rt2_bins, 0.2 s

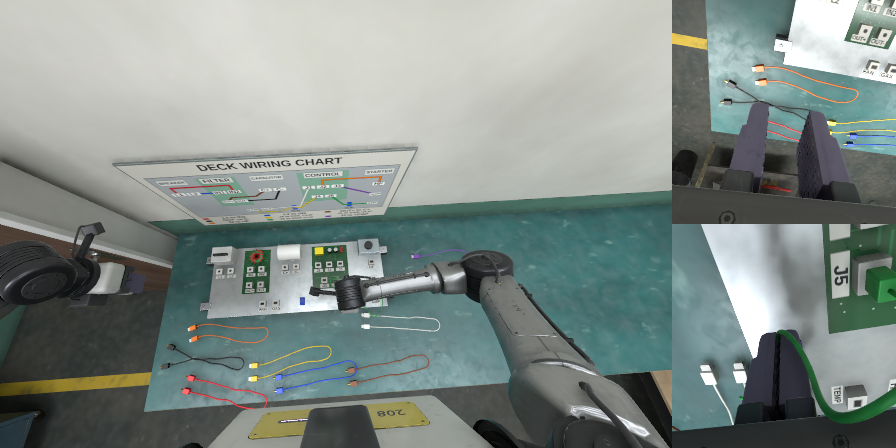R 256 -42 70, 1 0 -100, 100 0 1, 1. L 300 450 337, 0 0 -100, 0 -100 0, 24. Base. Head -4 69. Camera 216 -4 851, 36 -2 -93, -6 -100 0

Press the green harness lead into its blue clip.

0 128 128 128 128 128 128 255 128 128 128 128 128 128 190 128 128 128 128 128
